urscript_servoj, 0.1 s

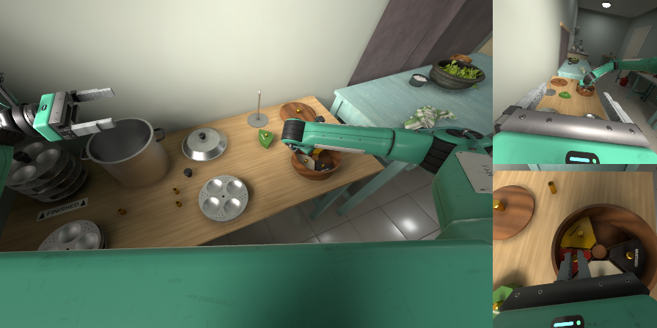R joints 69 40 -93 104 -141 98 121, 602 -262 55, 35 -48 -80, -80 -60 1, 12. L joints 0 56 18 119 130 -59 127, 487 318 363, 37 -92 -7, -93 -37 -1, 110. Torso joints 620. Camera 125 -1 639, 57 -2 -82, -3 -100 0
servoj([1.2124, 0.6900, -1.6311, 1.8214, -2.4568, 1.7049, 2.1168]) # right
rq_move(228) # right
servoj([0.0046, 0.9822, 0.3116, 2.0742, 2.2673, -1.0360, 2.2241]) # left
rq_move(0) # left
set_torso([0.620])

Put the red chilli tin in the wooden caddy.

servoj([1.2088, 0.6883, -1.6315, 1.8171, -2.4547, 1.6997, 2.1167]) # right
rq_move(204) # right
servoj([0.0067, 0.9834, 0.3100, 2.0737, 2.2675, -1.0354, 2.2254]) # left
